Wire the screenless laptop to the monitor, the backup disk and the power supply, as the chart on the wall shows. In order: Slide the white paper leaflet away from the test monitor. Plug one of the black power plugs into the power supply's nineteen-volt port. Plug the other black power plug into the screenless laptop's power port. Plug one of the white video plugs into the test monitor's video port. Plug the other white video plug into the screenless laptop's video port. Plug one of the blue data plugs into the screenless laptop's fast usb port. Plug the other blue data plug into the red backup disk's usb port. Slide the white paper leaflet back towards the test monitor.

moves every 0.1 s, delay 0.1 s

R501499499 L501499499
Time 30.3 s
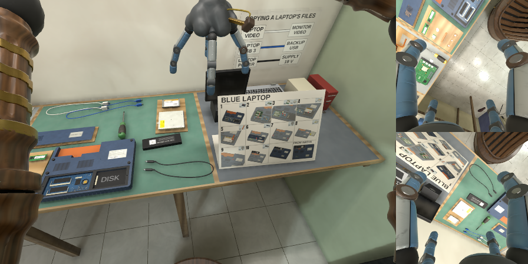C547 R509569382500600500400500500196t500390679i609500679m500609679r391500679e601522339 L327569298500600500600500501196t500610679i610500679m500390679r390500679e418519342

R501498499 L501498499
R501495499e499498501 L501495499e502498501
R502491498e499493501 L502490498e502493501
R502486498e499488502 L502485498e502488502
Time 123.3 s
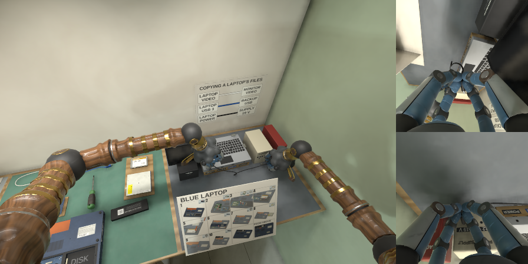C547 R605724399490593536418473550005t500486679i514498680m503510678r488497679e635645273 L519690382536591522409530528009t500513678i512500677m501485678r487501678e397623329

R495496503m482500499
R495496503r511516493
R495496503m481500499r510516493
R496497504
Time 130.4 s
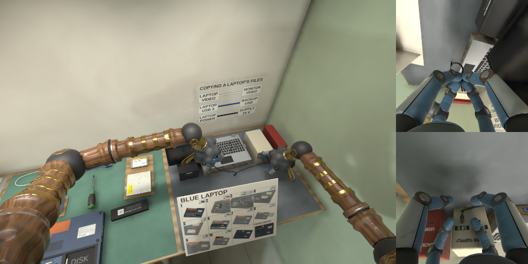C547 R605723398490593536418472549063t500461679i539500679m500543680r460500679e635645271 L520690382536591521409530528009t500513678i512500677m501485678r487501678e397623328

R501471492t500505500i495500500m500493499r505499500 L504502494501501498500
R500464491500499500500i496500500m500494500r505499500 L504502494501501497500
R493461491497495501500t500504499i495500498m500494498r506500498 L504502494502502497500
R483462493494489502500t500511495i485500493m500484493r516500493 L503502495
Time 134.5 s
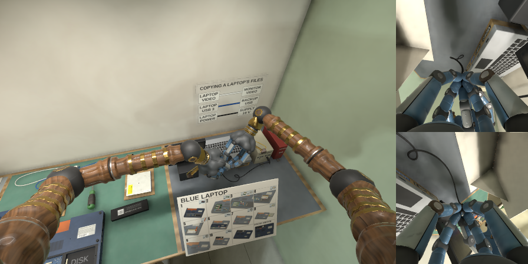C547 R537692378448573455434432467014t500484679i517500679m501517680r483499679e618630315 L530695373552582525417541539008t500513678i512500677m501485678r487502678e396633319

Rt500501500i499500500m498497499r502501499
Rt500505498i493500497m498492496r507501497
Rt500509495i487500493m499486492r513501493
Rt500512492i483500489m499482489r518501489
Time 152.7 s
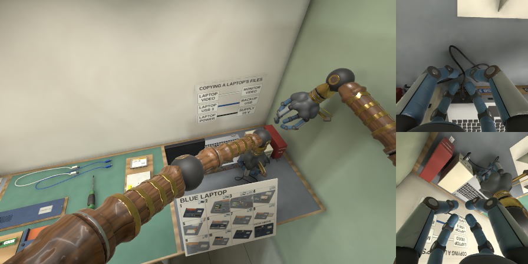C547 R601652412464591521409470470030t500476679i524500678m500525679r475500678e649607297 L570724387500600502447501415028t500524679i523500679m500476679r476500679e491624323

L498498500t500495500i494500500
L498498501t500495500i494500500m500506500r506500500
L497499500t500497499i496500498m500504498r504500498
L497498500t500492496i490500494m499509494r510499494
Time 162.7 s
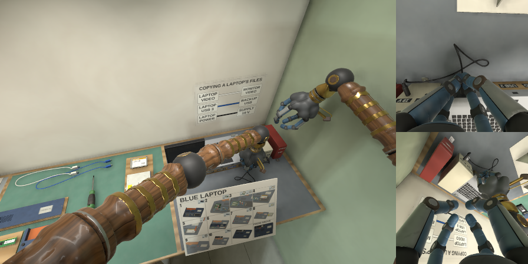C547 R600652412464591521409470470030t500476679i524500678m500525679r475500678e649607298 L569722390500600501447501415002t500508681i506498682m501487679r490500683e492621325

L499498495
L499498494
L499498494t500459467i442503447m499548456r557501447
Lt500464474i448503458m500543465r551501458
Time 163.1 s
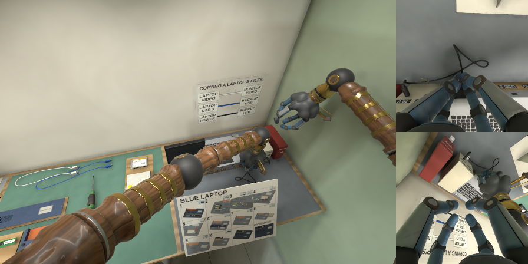C547 R601652412464591521409470470030t500476679i524500678m500525679r475500678e649607297 L569722388500600501447501415001t500507681i506497682m500486679r490499683e490623324

Lt500462471i445503454m500545462r554501454
L499498496t500459467i441503447m500549456r558501447
Lt500457465i439503443m500550453r560501443
L499498496
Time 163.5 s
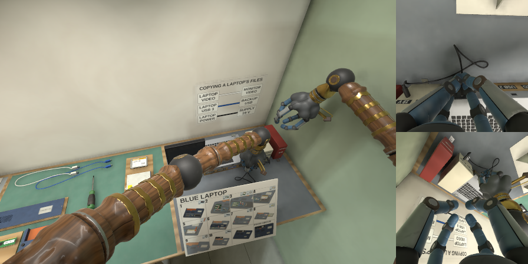C547 R601652412464591521409470470030t500476679i524500678m500525679r475500678e649607297 L570722388500600502447501415002t500508681i506497682m500487679r490499683e490624324

L499499496t500461470i445503452m500546460r555501452
L499499496t500466476i451503462m500539469r548501462
L499499496t500472482i459503472m500533477r541501471
Lt500476485i466503478m500527482r534501477
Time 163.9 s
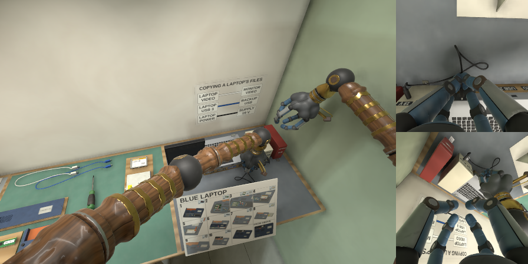C547 R601652412464591521409470470030t500476679i524500678m500525679r475500678e649607297 L570722387500600502447501415002t500508681i506497682m500487679r490499683e489624324

hold
Lr535501477
hold
hold
L499499496
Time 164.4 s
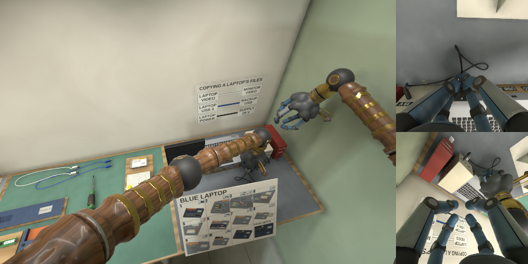C547 R601652412464591521409470470030t500476679i524500678m500525679r475500678e649607297 L570722387500600502447501415003t500508681i507497683m500486679r490499683e489624324

L500500493
L500501491
L500500492
L499499494
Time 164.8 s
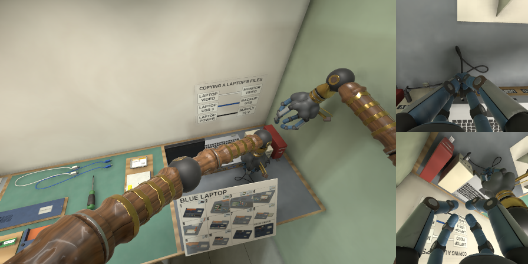C547 R601652412464591521409470470030t500476679i524500678m500525679r475500678e649607297 L571723385500600502447501415003t500508681i507497683m500486679r490499683e489626323

hold
hold
hold
L497497502497501500500
L495496504494502499500
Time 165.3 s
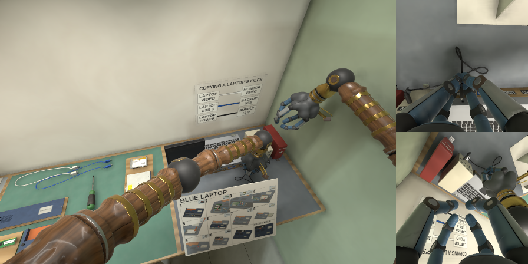C547 R601652412464591521409470470030t500476679i524500678m500525679r475500678e649607297 L571723384500600502447501415003t500508681i507497683m500486679r490499683e488626323

L495494505492502498500
L495495503493501498500
L496496501496500499500
L496500500
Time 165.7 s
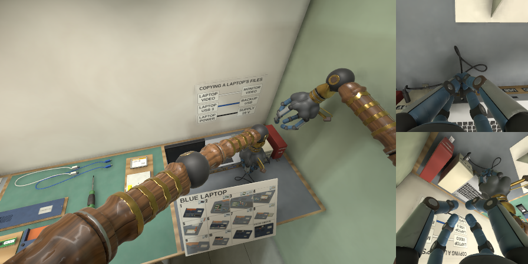C547 R601652412464591521409470470030t500476679i524500678m500525679r475500678e649607297 L570722386502600491445494417003t500508681i507497683m500486679r490499683e496618323

L496500499e531476490
L496498497t500474483i462503475m500530479r538501474e528478488
L494497496501500500500t500476485i465503478m500528482r535501477e518486492
Le505496497
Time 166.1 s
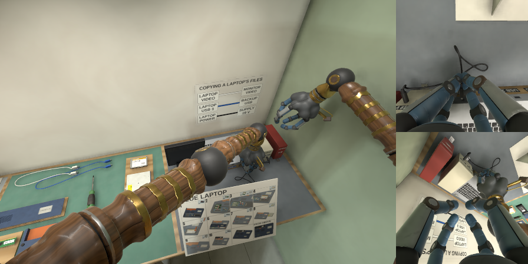C547 R601652412464591521409470470030t500476679i524500678m500525679r475500678e649607297 L570723388503599490445493417003t500508681i507497682m500486679r490499683e509608320

hold
hold
L496498496
hold
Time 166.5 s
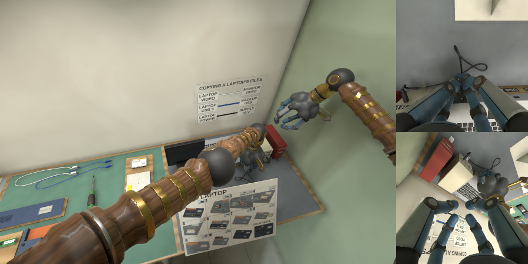C547 R600652412464591521409470470030t500476679i524500678m500525679r475500678e649607297 L569723388502599490445493417003t500508681i507497682m500486679r490499683e512606318

hold
hold
L496497496
L497497495
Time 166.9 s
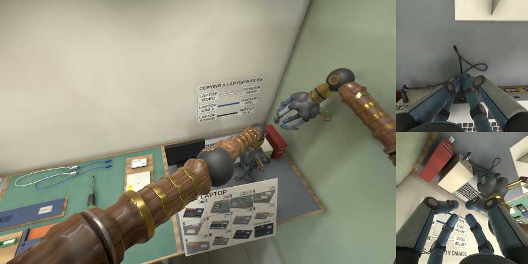C547 R601652412464591521409470470030t500476679i524500678m500525679r475500678e649607297 L569723388502599490445493417003t500508681i507497682m500486679r490499683e511606318

L497497492
L498497491
L499497493
hold
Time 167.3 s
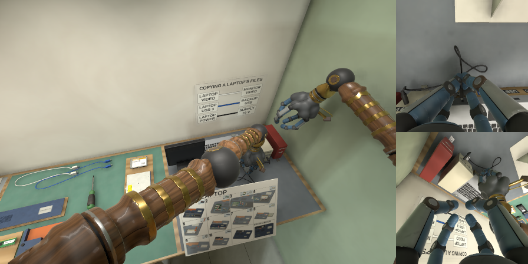C547 R601652412464591521409470470030t500476679i524500678m500525679r475500678e649607297 L571723386503599490445493417003t500508681i507497682m500486679r490499683e514604316

L493499496
hold
hold
hold
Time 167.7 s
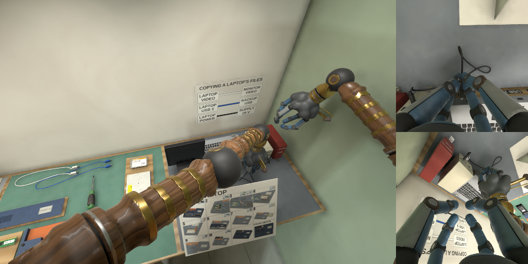C547 R600652412464591521409470470030t500476679i524500678m500525679r475500678e649607297 L573722386504600491444494417003t500508681i507497682m500486679r490499683e515604316

hold
L486502498
R498501499 Le491509506
R498503499e498504503 L489501498499499501500e491510506
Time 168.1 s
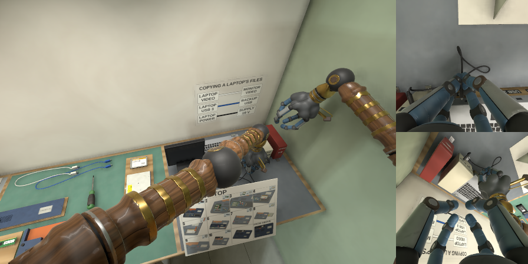C547 R600652412464591521409470470030t500476679i524500678m500525679r475500678e649607297 L571722386503600490445494417003t500508681i507497682m500486679r490499683e514604316

hold
hold
hold
hold
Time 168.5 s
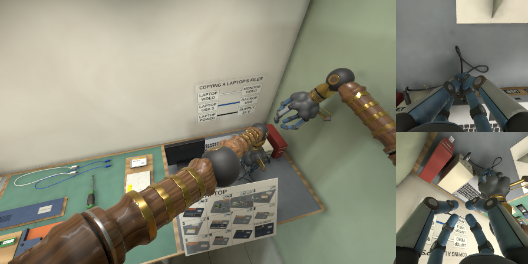C547 R600652412464591521409470470030t500476679i524500678m500525679r475500678e649607297 L570722386503599490445493417003t500508681i507497682m500486679r490499683e514604317

hold
hold
R499499499
L496498496
L497498496
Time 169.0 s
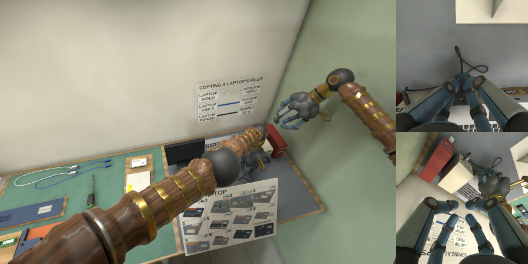C547 R600652412464591521409470470030t500476679i524500678m500525679r475500678e649607297 L570722386502599490445493417003t500508681i507497682m500486679r490499683e514604317

L500497496501501500500
L501495496501501500500
L500495496501501501500e475521512
L500495495e469525513
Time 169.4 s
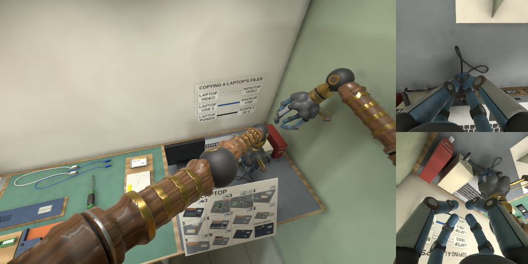C547 R600652412464591521409470470030t500476679i524500678m500525679r475500678e649607297 L571722387501600490445492417003t500508681i507497682m501486679r490499683e513605317

L498496493501500500500t500474483i462503475m499530479r538501474e475521509
L498493493502500500500
L498493492t500476485i465503478m500528482r535501477
L498492492502500500500t500472482i459503472m500533477r540501472
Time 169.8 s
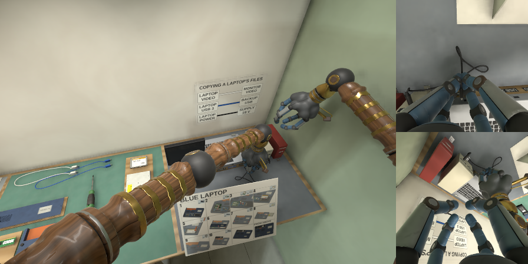C547 R601652412464591521409470470030t500476679i524500678m500525679r475500678e649607297 L571721385500600492445494417002t500508681i507497682m500486679r490499683e499616322

L498490492502500500500
L497491492502500500500t500474483i462503475m500530479r538501474
L498491493502499500500t500470480i457503469m500535474r543501469
L497491493502499499500t500474483i462503475m500530479r537501474
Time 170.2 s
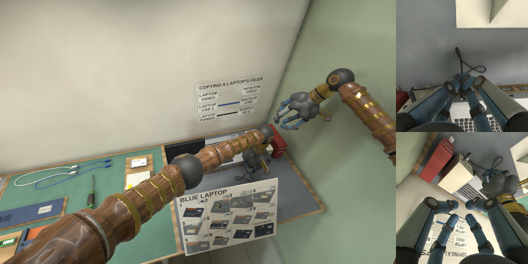C547 R601652412464591521409470470030t500476679i524500678m500525679r475500678e649607297 L571717383499600496445496417002t500508681i507497682m500486679r490499683e490623324

L497492494502499499500r538501474
L497493496r537501475
L498495496r538501474
L498496497501500500500t500476485i465503478m500528482r535501477
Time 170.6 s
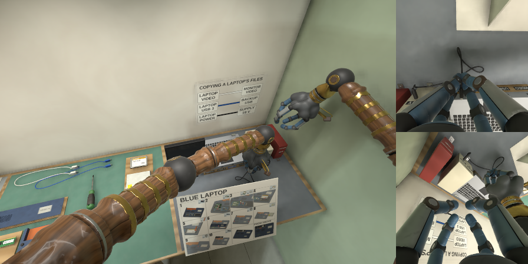C547 R601652412464591521409470470030t500476679i524500678m500525679r475500678e649607297 L571714382500600498446499416002t500508681i507497682m500486679r490499683e485627324

hold
L499498498500500500500
hold
hold
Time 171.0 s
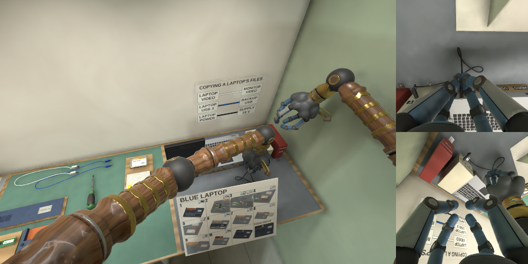C547 R601652412464591521409470470030t500476679i524500678m500525679r475500678e649607297 L571714381500600499446499416003t500508681i507497682m500486679r490499683e484628324

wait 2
Le503491505
Le502486509
Lt500474484i463503476m499530480r537501475e502485509
Le503485509
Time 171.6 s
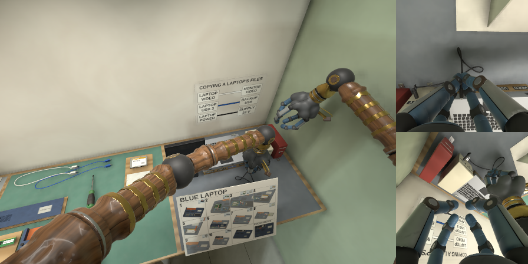C547 R601652412464591521409470470030t500476679i524500678m500525679r475500678e649607297 L571714381500600499446499416003t500508681i507497682m501486679r490499683e483625327

Lt500473483i461503474m500531479r539501474e503485508
Lt500475484i463503476m500530480r537501476e504485508
Lt500473483i461503474m500531479r539501474e505484507
Lt500472482i460503473m499532477r540501472e506484506
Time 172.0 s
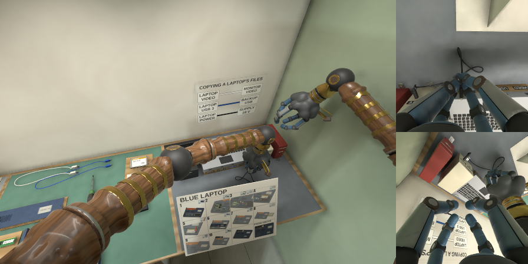C547 R601652412464591521409470470030t500476679i524500678m500525679r475500678e649607297 L571714381500600499446499416003t500508681i507497682m501486679r490499683e482620331

Lt500474483i462503475m499530479r537502474e506484505
Lt500470480i457503470m499535475r542502469e507486505
Lt500473482i460503473m499532478r539502473
Lt500471480i457503470m499535475r542502469
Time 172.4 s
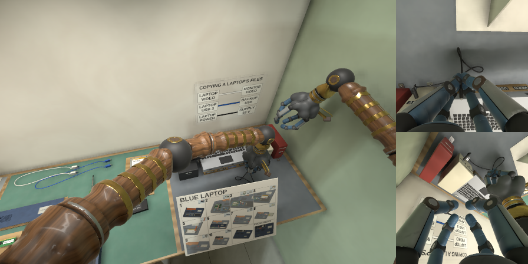C547 R601652412464591521409470470030t500476679i524500678m500525679r475500678e649607297 L571714381500600499446499416002t500508681i507497682m501486679r491498683e482614334

Lt500476485i465503478m499528482r534502477
hold
hold
hold
